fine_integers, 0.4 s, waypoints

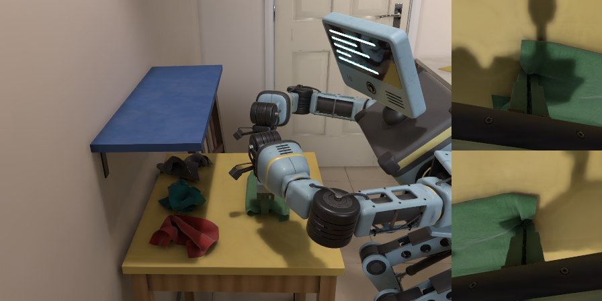R 546 -101 13, 1 6 -100, -1 -100 -6, 2. L 547 101 13, 2 -5 -100, 1 -100 5, 2. Base. Camera 561 1156 715, 8 -90 -44, -100 -6 -5
54591,-10120,1343,-30768,90,-104,221,54699,10143,1345,30915,84,240,250,0,0,0

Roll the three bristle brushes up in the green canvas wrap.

54677,-9899,1050,-30821,40,-97,0,54728,10004,949,30944,13,154,325,0,-25,-8
